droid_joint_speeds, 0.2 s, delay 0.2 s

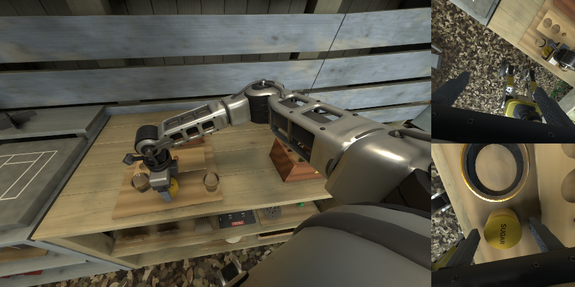R joints 82 17 -101 93 -99 77 6, 414 -20 47, 0 0 -100, 95 -31 0, 82. L joints 155 42 -117 83 -46 115 -141, 361 258 506, 0 0 -100, 0 -100 0, 110. Torso joints 418. Base. Head -28 44. Camera 112 -39 495, 63 -34 -70, -47 -88 0

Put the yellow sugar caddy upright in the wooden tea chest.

[0.00, 0.00, 0.00, -0.01, 0.00, 0.00, 0.00, 0.41, 0.00, 0.00, 0.00, 0.00, 0.00, 0.00, 0.00, 0.00, 0.000, 0.000, 0.000, 0.00, 0.00, 0.00]
